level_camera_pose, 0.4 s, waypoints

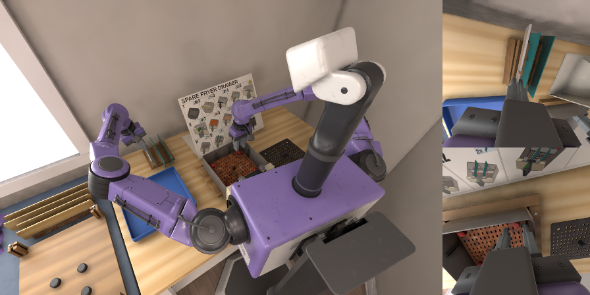R 81 718 696, 0 100 0, 84 0 55, 28. L -352 695 671, 24 96 14, 82 -28 51, 2. Base. Camera 796, 0 72 69, 100 1 0
R520679424500600500584500555028 L412674418524596514582472551002 B500500500

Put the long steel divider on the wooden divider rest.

L411676420524596515581472551000
